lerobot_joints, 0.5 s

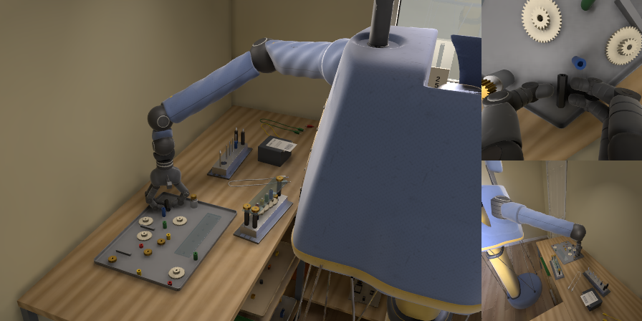R joints 75 42 -104 86 -65 -10 97, 775 -319 9, 1 0 -100, 81 58 1, 25, tips 0 -24 159, 15 23 160, -15 23 160. Torso joints 849. Base. Camera -69 1045 1127, 32 -80 -50, -93 -38 1
{"j1.pos": 74.9, "j2.pos": 42.4, "j3.pos": -103.7, "j4.pos": 86.4, "j5.pos": -65.0, "j6.pos": -10.2, "j7.pos": 97.5, "grip.pos": 16, "thumb_x.pos": 0.0, "thumb_y.pos": -24.5, "thumb_z.pos": 158.6, "index_x.pos": 15.2, "index_y.pos": 22.6, "index_z.pos": 160.0, "middle_x.pos": -15.2, "middle_y.pos": 22.7, "middle_z.pos": 160.3, "t1.pos": 849.1, "forward.pos": 0.0, "left.pos": 0.0, "turn_left.pos": 0.0}

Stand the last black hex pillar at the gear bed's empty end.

{"j1.pos": 74.9, "j2.pos": 42.4, "j3.pos": -103.7, "j4.pos": 86.3, "j5.pos": -65.0, "j6.pos": -10.2, "j7.pos": 97.4, "grip.pos": 6, "thumb_x.pos": 0.0, "thumb_y.pos": -16.8, "thumb_z.pos": 158.6, "index_x.pos": 15.2, "index_y.pos": 13.8, "index_z.pos": 160.1, "middle_x.pos": -15.2, "middle_y.pos": 13.9, "middle_z.pos": 160.4, "t1.pos": 849.1, "forward.pos": 0.0, "left.pos": 0.0, "turn_left.pos": 0.0}
